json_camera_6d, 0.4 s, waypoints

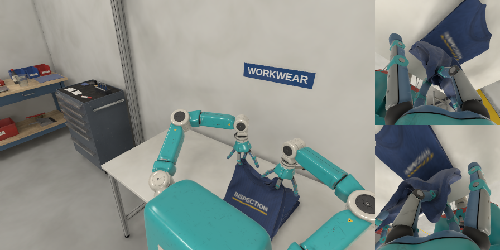R 404 267 1018, -5 83 56, -61 42 -67, 2, tips 0 -6 121, 76 0 122, 0 9 123, -76 0 122. L 279 186 1157, 13 91 40, 61 -39 69, 2, tips 0 3 121, 83 0 119, 0 -12 121, -75 0 122. Base. Camera 1014, -4 -88 -48
{"right": {"position": [0.404, 0.267, 1.018], "rotation": [0.788, 0.379, -0.485, -0.613, 0.416, -0.671], "gripper": 0.002, "thumb": [0.000, -0.006, 0.121], "index": [0.076, 0.000, 0.122], "middle": [0.000, 0.009, 0.123], "ring": [-0.076, 0.000, 0.122]}, "left": {"position": [0.279, 0.186, 1.157], "rotation": [-0.782, -0.157, 0.603, 0.610, -0.392, 0.689], "gripper": 0.002, "thumb": [0.000, 0.003, 0.121], "index": [0.083, 0.000, 0.119], "middle": [0.000, -0.012, 0.121], "ring": [-0.075, 0.000, 0.122]}, "base": [0.000, 0.000, 0.000]}

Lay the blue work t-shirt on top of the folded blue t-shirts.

{"right": {"position": [0.486, 0.312, 1.128], "rotation": [0.789, 0.401, -0.467, -0.613, 0.449, -0.650], "gripper": 0.000, "thumb": [0.000, 0.012, 0.107], "index": [0.075, 0.000, 0.122], "middle": [0.000, -0.022, 0.098], "ring": [-0.076, 0.000, 0.122]}, "left": {"position": [0.369, 0.235, 1.278], "rotation": [-0.772, -0.133, 0.621, 0.611, -0.424, 0.669], "gripper": 0.000, "thumb": [0.000, -0.016, 0.107], "index": [0.085, 0.000, 0.117], "middle": [0.000, 0.014, 0.102], "ring": [-0.075, 0.000, 0.122]}, "base": [0.000, 0.000, 0.000]}
